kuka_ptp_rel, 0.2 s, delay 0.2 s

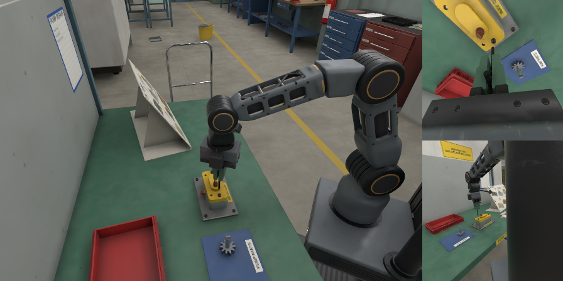R joints -30 16 94 0 70 112, 448 227 149, 1 0 -100, -99 -15 -1, 4. Torso joints 381. Base. Camera 241 696 633, 36 -72 -59, -90 -44 -1

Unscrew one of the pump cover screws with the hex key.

PTP_REL {A1 -0.04, A2 0.41, A3 1.46, A4 -0.01, A5 -1.89, A6 0.05}
GRIP(0.1)
